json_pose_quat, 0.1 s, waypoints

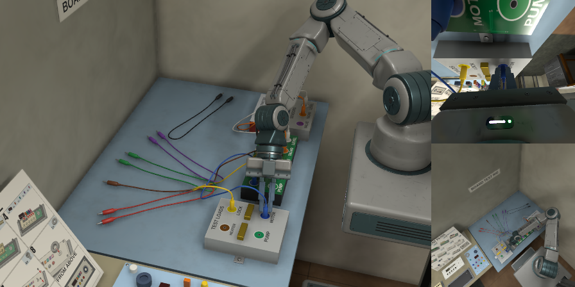R 356 129 61, -11 64 -76, -99 -16 0, 10. Base. Camera 215 1172 1008, 21 -78 -58, -96 -26 1
{"arm": {"position": [0.356, 0.129, 0.061], "rotation": [0.225, -0.714, 0.608, 0.266], "gripper": 0.010}, "base": [0.000, 0.000, 0.000]}

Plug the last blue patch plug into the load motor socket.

{"arm": {"rotation": [0.221, -0.715, 0.611, 0.261], "gripper": 0.000}, "base": [0.000, 0.000, 0.001]}
